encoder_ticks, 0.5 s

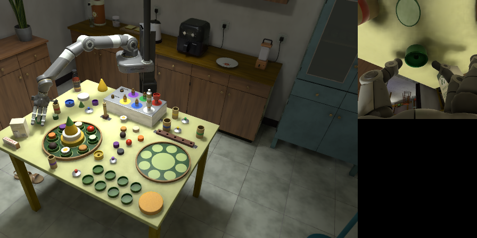R joints -29 72 6 51 -31 48 -59, 767 403 901, 31 5 -95, 0 100 6, 75, tips 0 -51 176, 30 124 157, 0 48 178, -30 125 157. Torso joints 870. Base. Camera 342 2164 2133, -27 -75 -60, -96 28 8
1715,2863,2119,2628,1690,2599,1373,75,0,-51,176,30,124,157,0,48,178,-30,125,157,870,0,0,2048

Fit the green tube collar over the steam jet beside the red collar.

1714,2888,2118,2616,1691,2584,1380,59,0,-47,176,30,125,157,0,37,178,-30,125,157,870,0,0,2048
